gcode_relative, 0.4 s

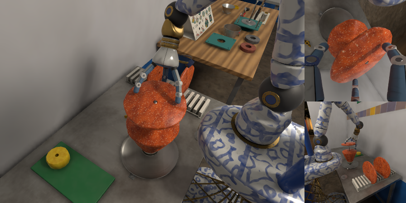R 388 110 314, -15 51 -85, -23 82 53, 142, tips 0 -79 146, 69 40 146, -69 40 147. Base. Camera 173 558 767, 33 -62 -71, -85 -53 7

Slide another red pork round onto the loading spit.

G91 G1 X0.0 Y2.2 Z3.2 A-7.0 B-2.1 C0.1 S142.1
